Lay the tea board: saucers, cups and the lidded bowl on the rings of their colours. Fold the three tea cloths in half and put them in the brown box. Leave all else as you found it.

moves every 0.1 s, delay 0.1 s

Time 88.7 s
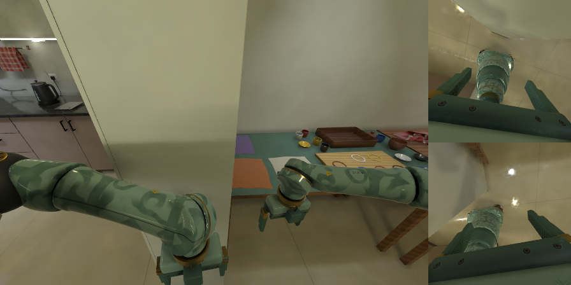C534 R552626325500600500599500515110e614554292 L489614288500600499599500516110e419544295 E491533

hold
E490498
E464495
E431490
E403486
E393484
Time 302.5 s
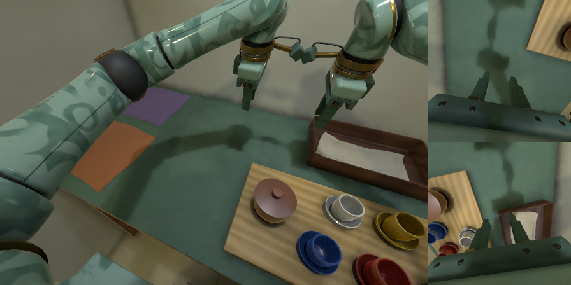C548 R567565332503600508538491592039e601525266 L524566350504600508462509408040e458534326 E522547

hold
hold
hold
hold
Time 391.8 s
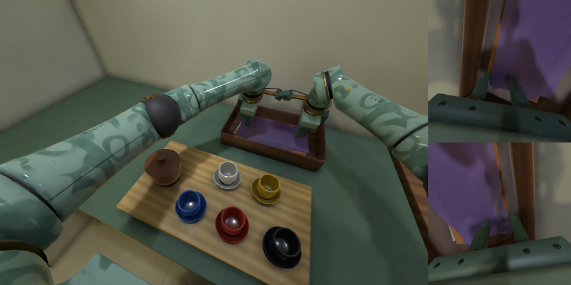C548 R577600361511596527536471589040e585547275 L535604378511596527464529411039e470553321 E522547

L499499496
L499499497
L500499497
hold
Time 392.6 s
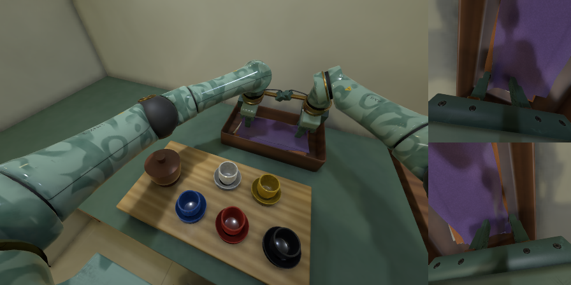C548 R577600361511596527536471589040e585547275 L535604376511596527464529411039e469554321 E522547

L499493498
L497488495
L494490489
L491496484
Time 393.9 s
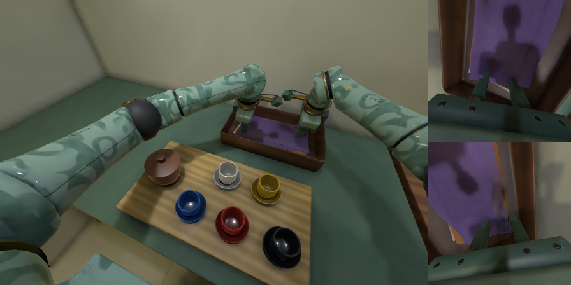C548 R577600361511596527536471589040e585547275 L530603368511596527464529411039e458558324 E522547

hold
L499500500
hold
L499501499
L500501499
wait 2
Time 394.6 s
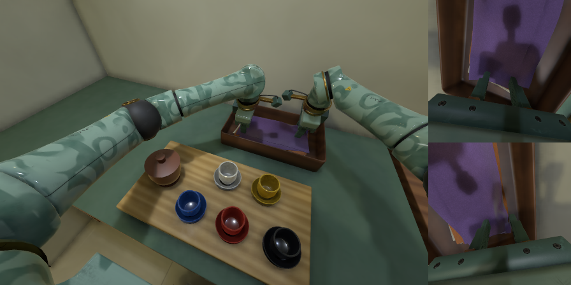C548 R577600361511596527536471589040e585547275 L530603368511596527464529411039e458558324 E522547

L500500499
L500501499
hold
L500500500
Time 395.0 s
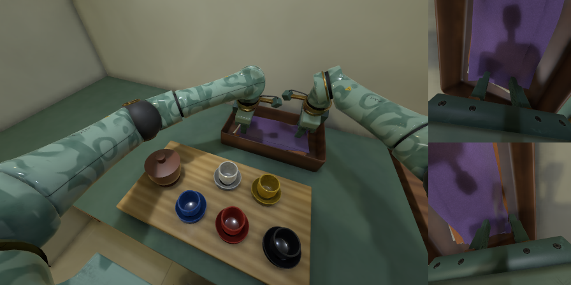C548 R577600361511596527536471589040e585547275 L530604368511596527464529411039e458558323 E522547

L500500500
hold
L499501499
hold
L500501500
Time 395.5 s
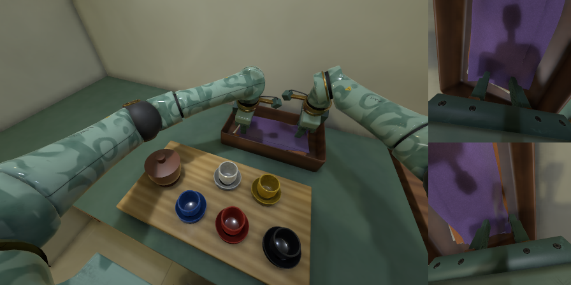C548 R577600361511596527536471589040e585547275 L530604368511596527464529411039e458558323 E522547

hold
L500501499
hold
hold
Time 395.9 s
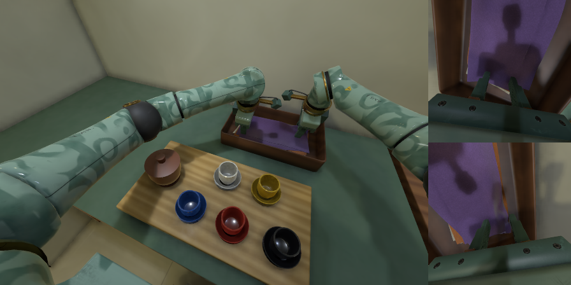C548 R577600361511596527536471589040e585547275 L530605368511596527464529411039e459559323 E522547

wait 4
L500499500
hold
L500499499
L499499497
L499500496
L500500496
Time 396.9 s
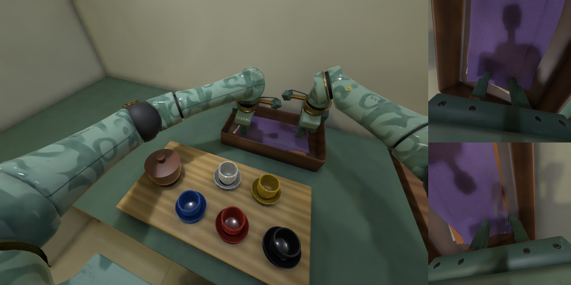C548 R577600361511596527536471589040e585547275 L530605368511596527464529411039e458559323 E522547

L500500496
L499500495
L499500495
L499499496
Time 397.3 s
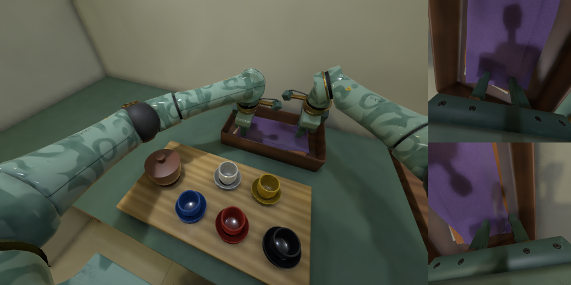C548 R577600361511596527536471589040e585547275 L530605366511596527464529411039e457559323 E522547

L500499497
hold
L500500498
hold
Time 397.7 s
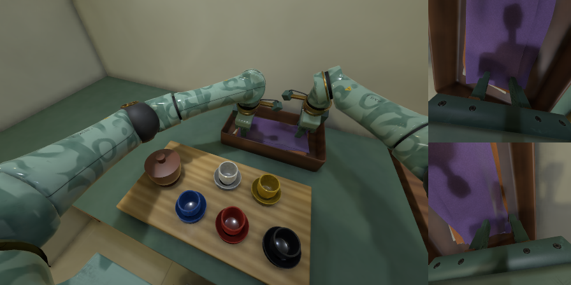C548 R577600361511596527536471589040e585547275 L530605365511596527464529411039e457559323 E522547

hold
hold
hold
L499499500
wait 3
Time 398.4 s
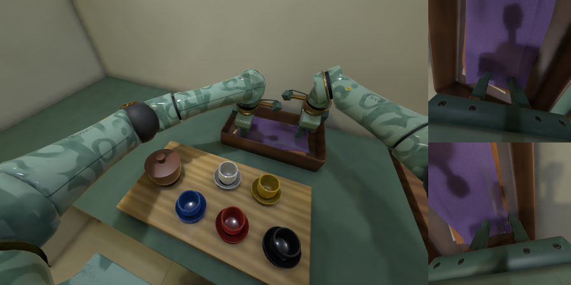C548 R577600361511596527536471589040e585547275 L530605365511596527464529411039e457559323 E522547

L500499498
L500499496
L500500496
L500500496
L500499495
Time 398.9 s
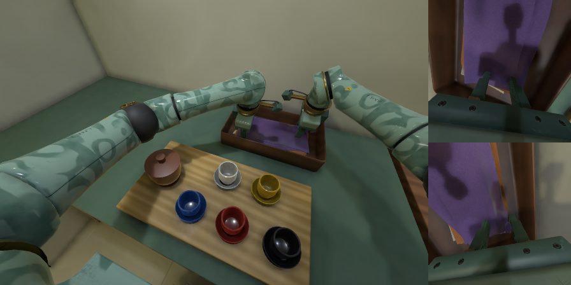C548 R577600361511596527536471589040e585547275 L530605364511596527464529411039e456560323 E522547

L500499495
hold
hold
hold
R502497504503500499500 L500495499
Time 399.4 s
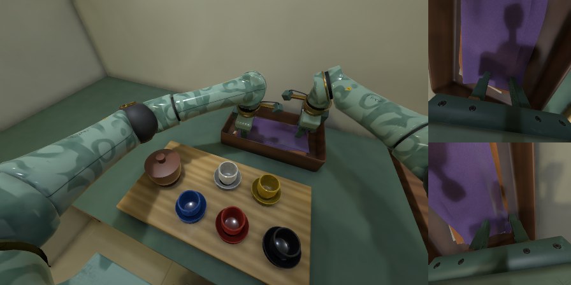C548 R577600361511596527536471589040e585547275 L530605363511596527464529411039e456560323 E522547

R504494509505500498500 L500490499
R506490511506500497500 L500485499
R505485511507500497500 L499483500
R504479507 L499480500
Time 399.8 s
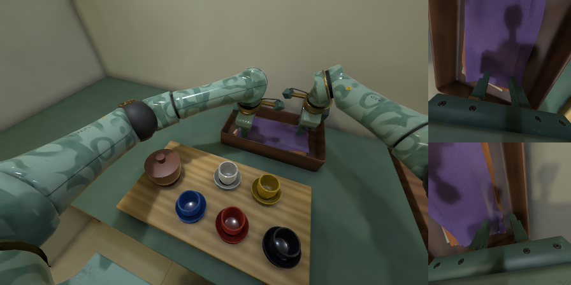C548 R579599364513594532535465587040e585546275 L530602362511596527464529411039e456558324 E522547

R501474502 L500478499
R497473494499500500500 L500477498
R494476488497500501500 L499477497
R493480481495500502500 L497478494499500501500
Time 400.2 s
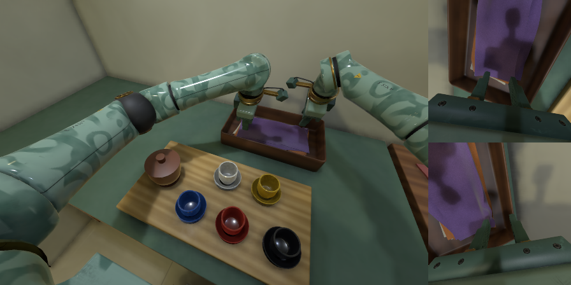C548 R579589365515592536535462586040e587541275 L530593362511596527464529411039e456554325 E522547

R491482477494500502500 L496479492497500502500
R490483476494500502500 L495479491495500502500
R490483476494500503500 L494479489495500502500
R490483475494500503500 L494479489495500502500
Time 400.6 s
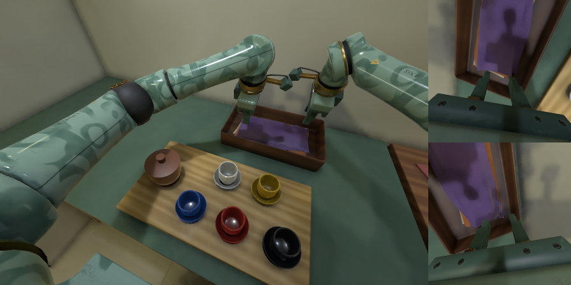C548 R576582358513595530535467588040e592536272 L529586360510597524464526411039e456548326 E522547

R490483475494500503500 L495480489495501502500
R490483475494500503500 L495480489496500502500
R490484476493500503500 L495481490496500502500
R490484477493500502500 L495483491496500502500
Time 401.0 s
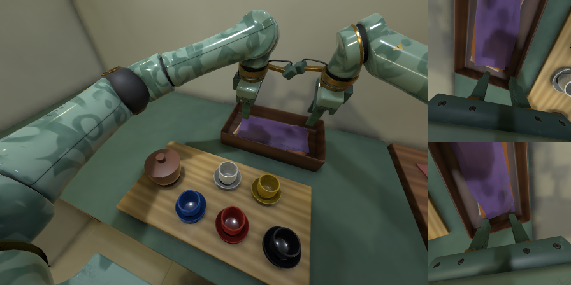C548 R572575347508597522537477590040e597531269 L526576355507598517463518409039e455541327 E522547

R491485478494500502500 L496485492496500502500
R492486480495500502500 L496486492497500501500
R493488482495500502500 L497487492497500501500
R494489485496500502500 L497489494
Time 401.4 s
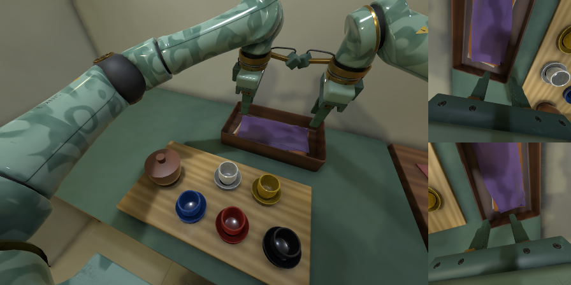C548 R568569338506599514537485592040e599527267 L524570352505599512462513408039e455535327 E522547

R495491488497500502500 L498491495498500501500
R496493490497500501500 L498493496
R497494492 L498494496498500501500
L498496498
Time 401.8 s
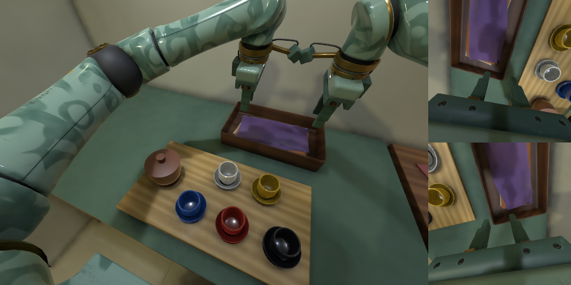C548 R566565333504600509537490592040e600524266 L523566350503600509462510408039e454532327 E522547

R499498498
hold
L500499499
R500501500500500500494 L500499499
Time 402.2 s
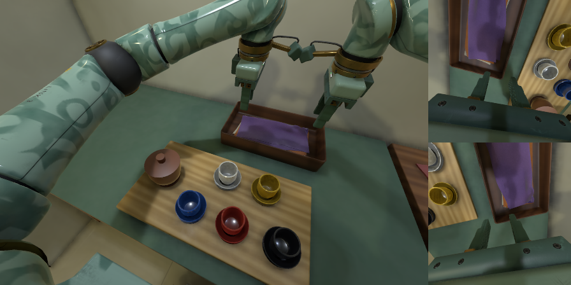C548 R566564332504600508537491592040e600524266 L523565350503600508462508408039e454531327 E522547

R505507502
R510514505501500500490
R516521507
R519526509501501500490
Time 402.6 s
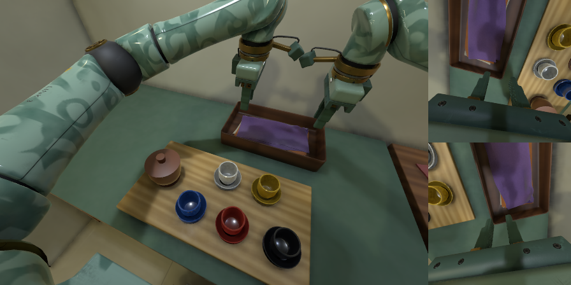C548 R568568333504600509537490592026e601526266 L523565349503600508462509408039e455531327 E522547

R522529510502501499500
R522530511502500499492
R522530511502500499500
R520530510502500499500
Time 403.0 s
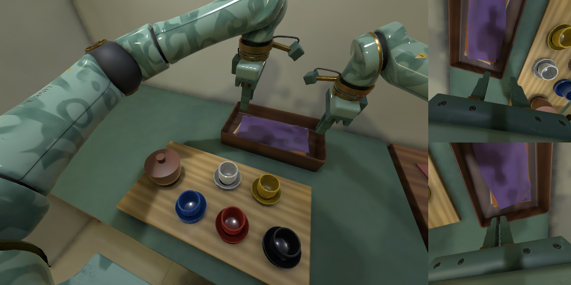C548 R577581338504599511538489592006e602533265 L523565349503600508462509408039e455531327 E522547

R515530507
R509529503
R504526501501500500500
R501523500
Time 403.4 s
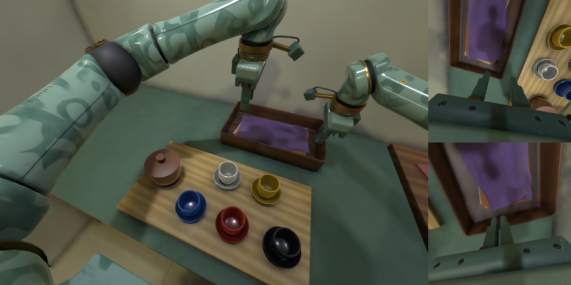C548 R583592341505599512538487592006e603540265 L523565349503600508462509408039e455531327 E522547

R499518499
R499513499
R500506500
hold
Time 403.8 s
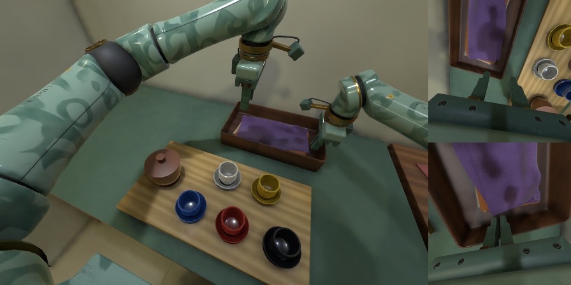C548 R583600341505599512538487592006e603545265 L523565350503600508462509408039e455531327 E522547

hold
R499499499
R499500499
R500502500
R501504501
R501505501
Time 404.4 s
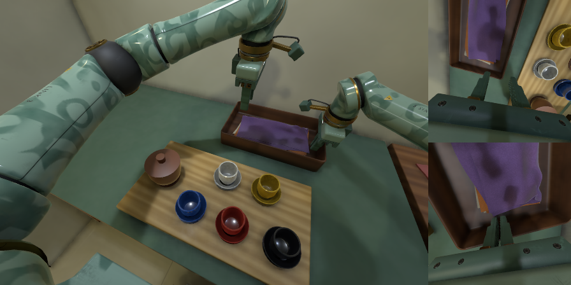C548 R583601341505599512538487592006e602546265 L523565350503600508462509408039e455531327 E522547

R500505501
R500504501
R501504502
R501504501
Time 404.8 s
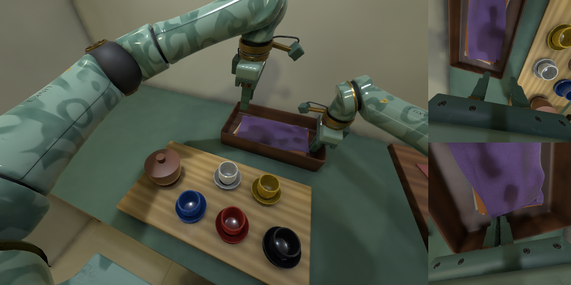C548 R583603342505599512538487592006e602547265 L523565349503600508462509408039e455531327 E522547

R500504500
R499503499
hold
R500500499
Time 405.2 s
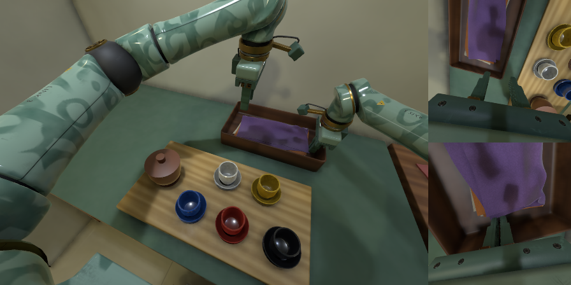C548 R583605342505599512538487592006e601548266 L523565350503600508462509408039e455531327 E522547

R500500500500500500497
R500501500
R500501499500500500507
hold
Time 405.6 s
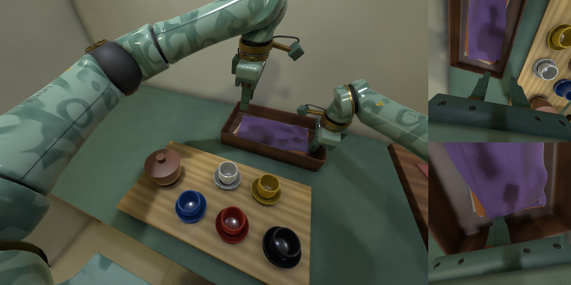C548 R583606342505599512538487592000e601548266 L523565350503600508462509408039e455531327 E522547

R500500499
hold
R500501500
hold
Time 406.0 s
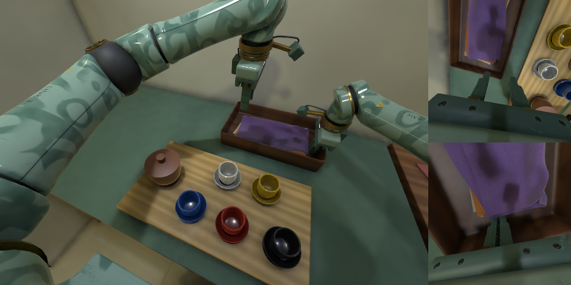C548 R584606342505599512538487592004e601548266 L523565350503600508462509408039e455531327 E522547

R500499499
hold
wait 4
R499500500
hold
